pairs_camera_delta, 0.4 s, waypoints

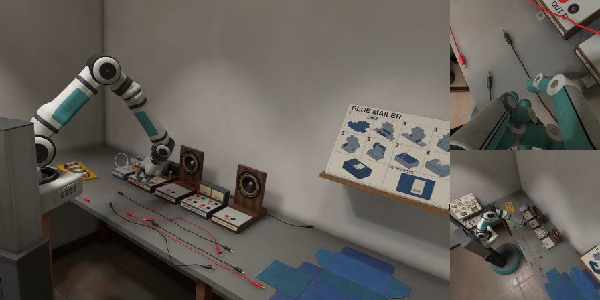R -381 135 1604, -51 59 62, 60 77 -24, 27, tips 0 24 110, 15 -5 147, -16 -18 81, -10 13 147, -16 -5 147. Base. Camera 787, 9 -95 -30

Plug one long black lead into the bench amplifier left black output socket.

position x=-53 y=+9 z=+29 rotation rx=-6.4 ry=+7.7 rz=+19.9 grip=+1 thumb thumb_x=+0 thumb_y=+5 thumb_z=-10 index index_x=+0 index_y=+0 index_z=-1 middle middle_x=+3 middle_y=+2 middle_z=+12 ring ring_x=+0 ring_y=+0 ring_z=+0 little little_x=+0 little_y=+0 little_z=+0
